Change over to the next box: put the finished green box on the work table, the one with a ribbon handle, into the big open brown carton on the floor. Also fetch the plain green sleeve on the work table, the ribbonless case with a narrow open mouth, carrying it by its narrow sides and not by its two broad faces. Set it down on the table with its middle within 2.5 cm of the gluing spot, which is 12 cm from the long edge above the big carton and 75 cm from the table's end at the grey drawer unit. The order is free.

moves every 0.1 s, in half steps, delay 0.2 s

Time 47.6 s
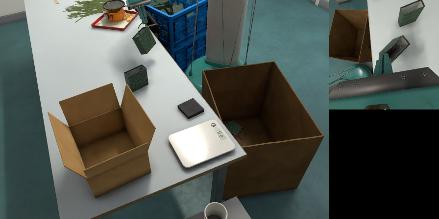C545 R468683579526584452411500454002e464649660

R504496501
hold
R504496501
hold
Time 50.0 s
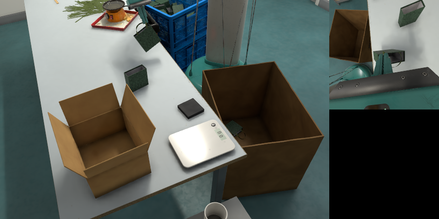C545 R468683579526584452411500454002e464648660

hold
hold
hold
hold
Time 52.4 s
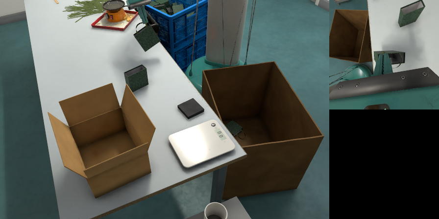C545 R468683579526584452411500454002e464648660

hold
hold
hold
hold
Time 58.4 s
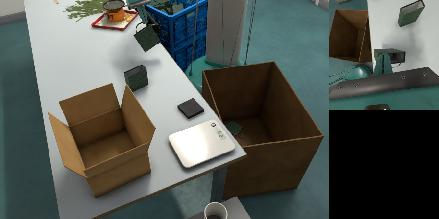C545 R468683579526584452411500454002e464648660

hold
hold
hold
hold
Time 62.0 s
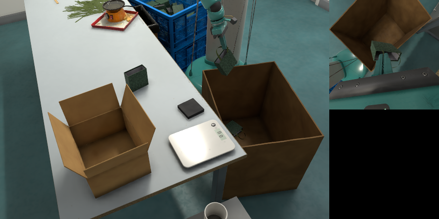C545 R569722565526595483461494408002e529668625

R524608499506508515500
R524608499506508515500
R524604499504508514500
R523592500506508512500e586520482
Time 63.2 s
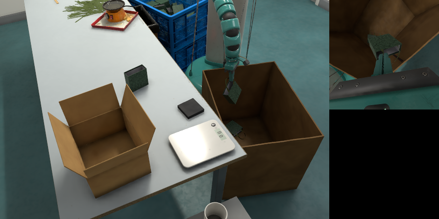C545 R581770564507600493452497412002e568675615

hold
hold
R499500502
hold
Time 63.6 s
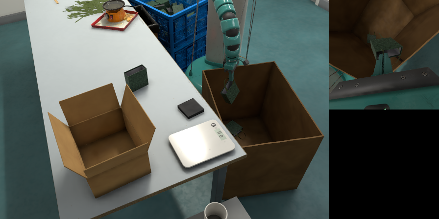C545 R581769564507600493452497412002e568675615

hold
hold
hold
R500498500
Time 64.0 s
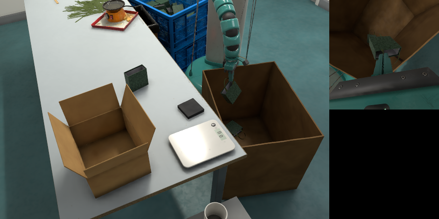C545 R581770564507600493452497412002e567675615

Re510482488
Re515472481
Re516466480
Re513468477
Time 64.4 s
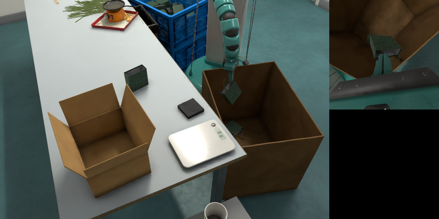C545 R581770564507599493452497412002e569672613

R502496501e509470476
Re503476477
Re499478479
Re495484481
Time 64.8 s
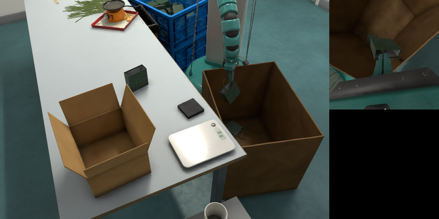C545 R580770564507600493452497412002e571666608

hold
hold
hold
hold
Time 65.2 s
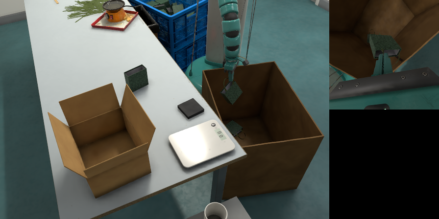C545 R581770564506600493452497412002e571664606

hold
hold
hold
hold
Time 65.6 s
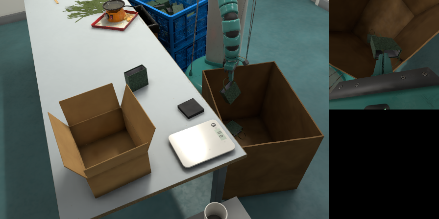C545 R581770564507600493452497412002e571664606

hold
hold
hold
hold
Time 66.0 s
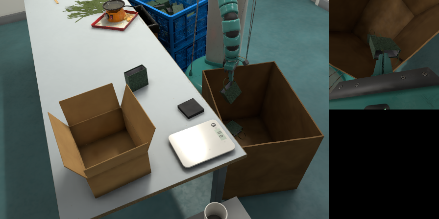C545 R581770564507600493452497412002e571664606

hold
hold
hold
hold
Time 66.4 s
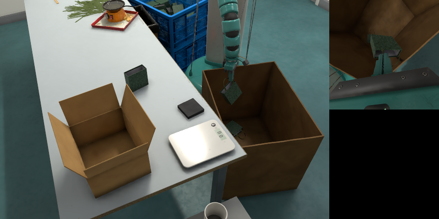C545 R581770564507600493452497412002e571664606

Re498498496
R500504500e495504496
R502510501e498512499
R500520503e500522500
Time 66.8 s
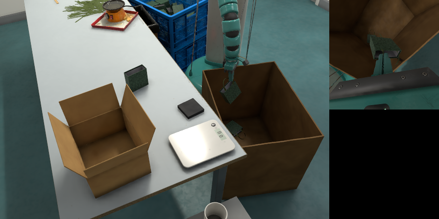C545 R581770564507600493452497412002e570664605

R502524501e501526498
R500532503e500532500
R500536503e500538500
R500544503e499546502
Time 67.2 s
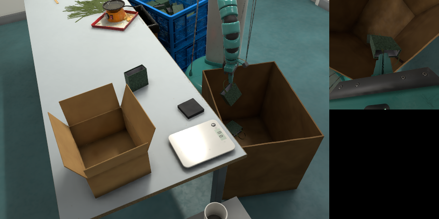C545 R581774564507600493452497412002e571669605

R500548500e497554503
R500554500e495564506
R500554500e495568509
R502552501e497560507
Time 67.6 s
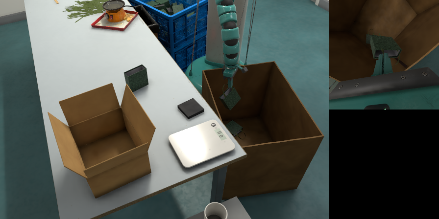C545 R581785564506600493452497412002e570681606

R500546503e500548500
R500546503e498546499
R500546503e500548500
R499546502e500548500
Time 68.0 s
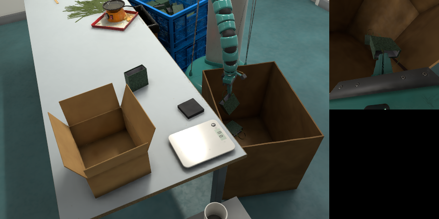C545 R581795564507600493452497412002e570692607

R499544502e500546500
R499544502e500546500
R502546501e500548500
R502546501e499550502
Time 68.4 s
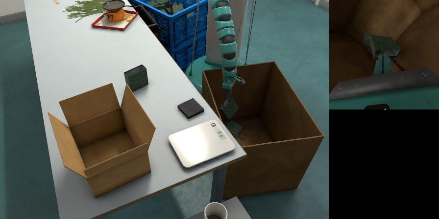C545 R581805564507600493452497412002e570702607

R500544500e498544499
R499544502e498544499
R500546500e499550502
R502546501e499554504
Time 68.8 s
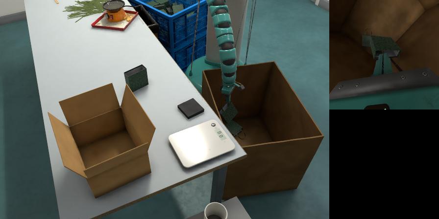C545 R581815564507600493452497412002e570711606

R502544501e499548502
R500540503e501540498
R499542502e500546500
R500542500e500544500
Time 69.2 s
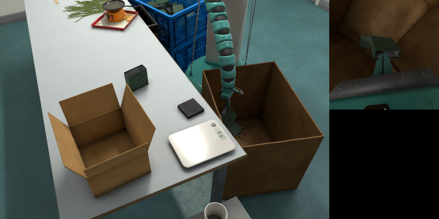C545 R581825564507600493452497412002e570721607

R500544500e500546497
R500544500e500544497
R500548500e497554503
R500546500e499552502
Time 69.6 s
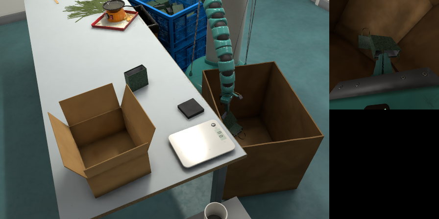C545 R581834564506600493452497412002e570731606

R502544501e501544498
R502544501e501544498
R500546500e499550502
R500546500e500548500
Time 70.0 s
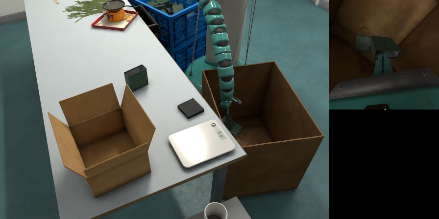C545 R581844564507600493452497412002e570740606

R499546502e500548500
R499546502e500548500
R500546500e500548500
R502546501e500548500
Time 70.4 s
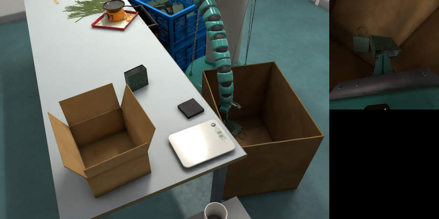C545 R581854564507600493452497412002e570751607

R502544501e501544498
R500538500e502536494
R501530498e503526490
R503522497e502522494
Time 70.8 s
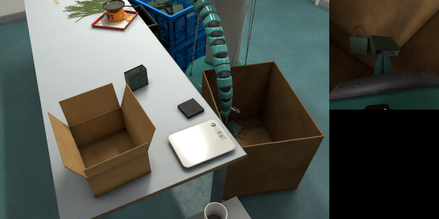C545 R581864565506600493452497412002e570759606

R500518500e501520498
R497514503e499518502
R499508502e496512502
hold
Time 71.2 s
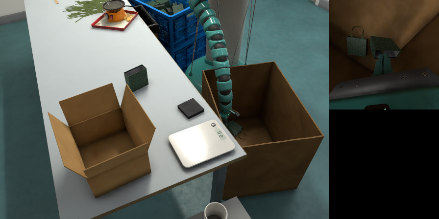C545 R581869564507600493452497412002e571763605

hold
hold
hold
hold
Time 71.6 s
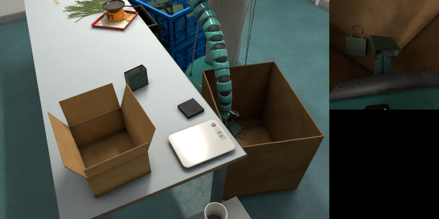C545 R581870564506600493452497412002e570763605

R502508501e502512501
R502526501e502528501
R500542500e502546501
R500548497e499554502
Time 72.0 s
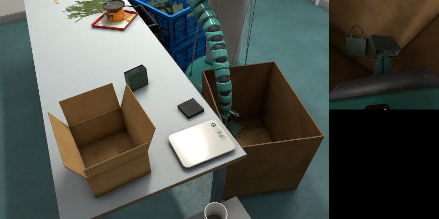C545 R581871565507600493452497412002e570766605

R501548498e499552502
R501540498e501540496
R501526498e500524497
hold
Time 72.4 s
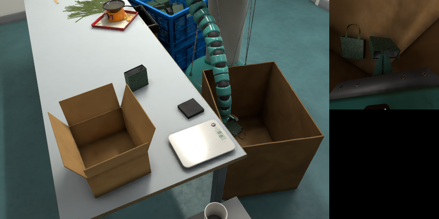C545 R581881565506600493452497412002e570776605

hold
hold
hold
hold
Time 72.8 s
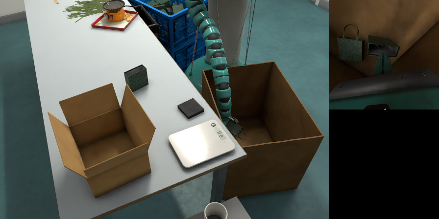C545 R581883564507600493452497412002e570777605

hold
hold
hold
R500498500500500500526
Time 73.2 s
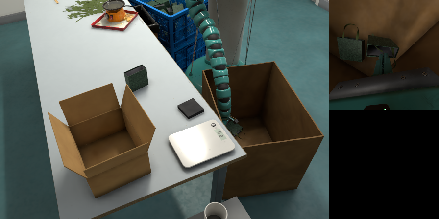C545 R581884564507600493452497412002e570777605

hold
hold
hold
hold
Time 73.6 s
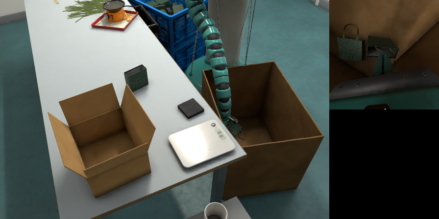C545 R581883564507600493452497412022e570777605

hold
hold
hold
hold
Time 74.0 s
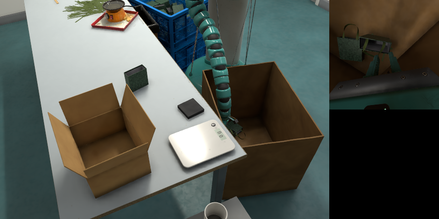C545 R581884564507600493452497412028e570777605

hold
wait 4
R500496500
R500488500e502490501
R500478503e500482503
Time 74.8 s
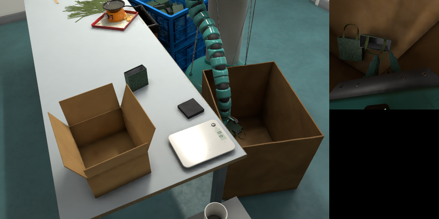C545 R581884564507600493452497412028e570777605

R500470503e499474504
R499462502e500464500
R499454502e503448493
R500456500e502454494
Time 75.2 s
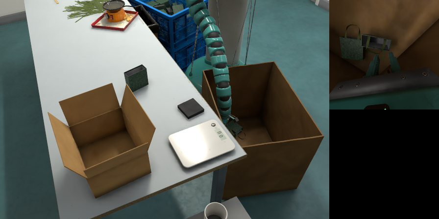C545 R581878564507600493452497412028e571771605

R500462500e500464497
R501466498e499470502
R500464500e499470502
R500462500e499466502
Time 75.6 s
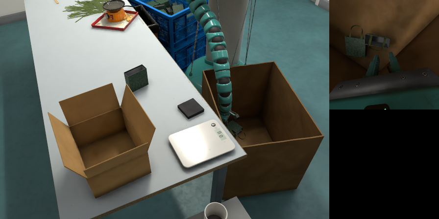C545 R581870564507600493452497412028e571762604

R500460500e499464502
R500458500e500462500
R500458500e500462500
R500460500e500464500
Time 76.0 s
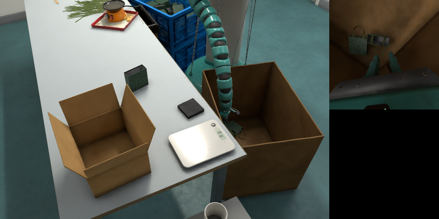C545 R581862564507600493452497412028e571754604

R500464500e499468502
R500464500e499466502
R500464500e499468502
R500462500e499466502
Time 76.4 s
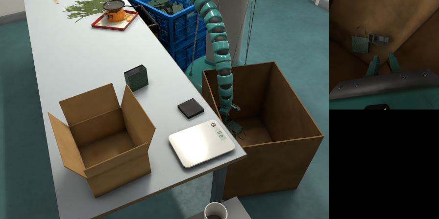C545 R581854564507600493452497412028e571746604

R502462501e500464500
R502464501e499466502
R500464500e499468502
R500462500e500464500
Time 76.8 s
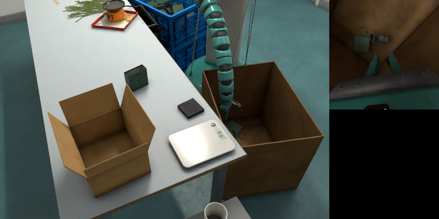C545 R581847564507600493452497412028e571738604

R500464503e500466500
R500464500e499468502
R500464500e499468502
R500464500e499468502
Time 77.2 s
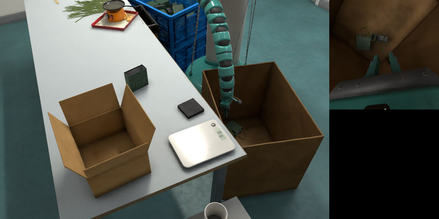C545 R581839564507600493452497412028e571731604

R500464500e499468502
R500462500e500466500
R500464503e499468502
R502460501e499464502
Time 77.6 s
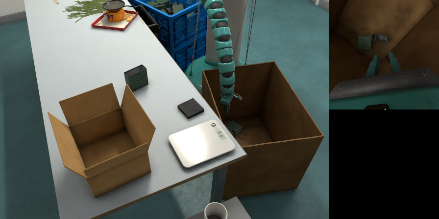C545 R581832564507600493452497412028e571724604

R500460500e499462502
R499462502e500464500
R500464503e500466500
R502466501e497470503
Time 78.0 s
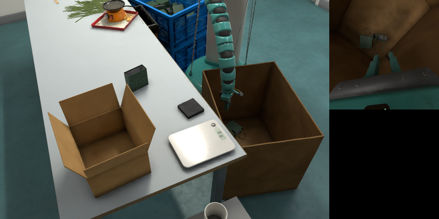C545 R581824564507600493452497412028e571716604

R500472500e495484509
R500482500e495494509
Re496498505
hold
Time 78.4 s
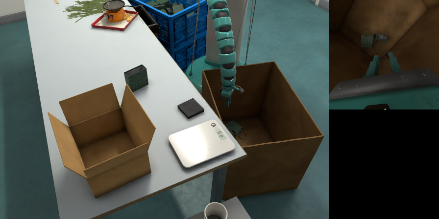C545 R581817564507600493452497412028e570712605

hold
hold
hold
hold
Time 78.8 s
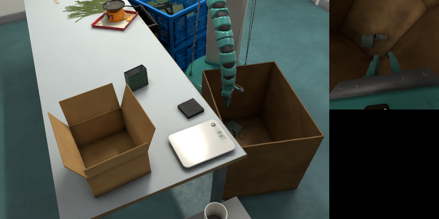C545 R581817564507600493452497412028e570711605

R499482494499502502540
R497460488499504502540
R496434476499508502540
R495414465497510503540
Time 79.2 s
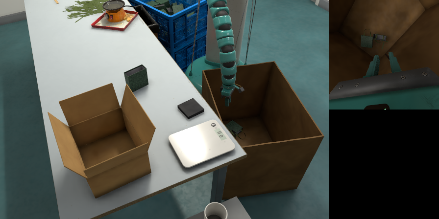C545 R580814563506600492451496413028e571706603

R491400460499510504540
R494390454499512504540
R487390456497514503540
R482390455497514503540
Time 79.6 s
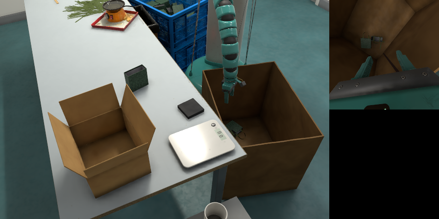C545 R579794555504599490445494417068e573688597

R475390454497512503540
R467394455496514502520
R464392453493514502500
R459396455495514503500e491450508
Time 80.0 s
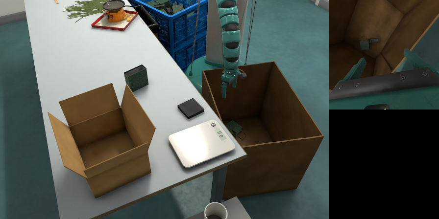C545 R574772546502599486437491423110e570669595

R453398457494516501500e494472521
R444400458493518499500e486480517
R437402460492516501500e477468507
R434406460492516501500
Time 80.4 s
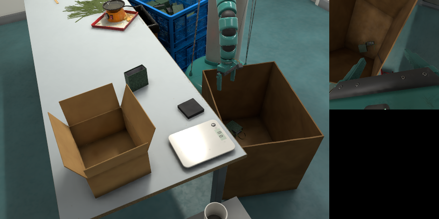C545 R565751537501598482429488431110e566660597

R429410464491518498500
R419416466490518497500
R415422468488518498500
R414426472490518497500e457504499
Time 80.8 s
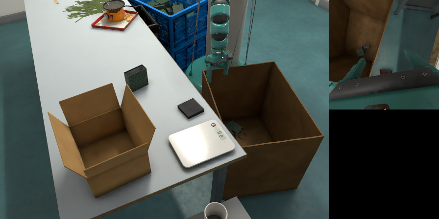C545 R551732529500597475421485441110e559652597

R409428473488518496500e452524500
R404436476487518494500
R401440480485518493500
R400446484485518493500
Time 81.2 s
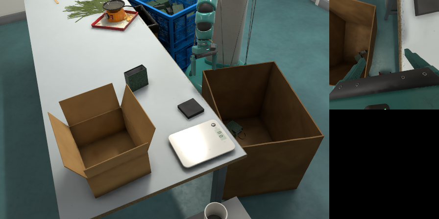C545 R532718523500594467413483453110e548652597

R395450487485518493500
R391454492485520490500
R389460495485520490500
R389466498482518491500
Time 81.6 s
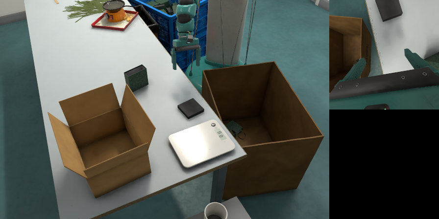C545 R510708520500591458407485467110e533646598

R388470502482518491500
R386474508482520488500
R388482512482520488500
R388488518480520487500
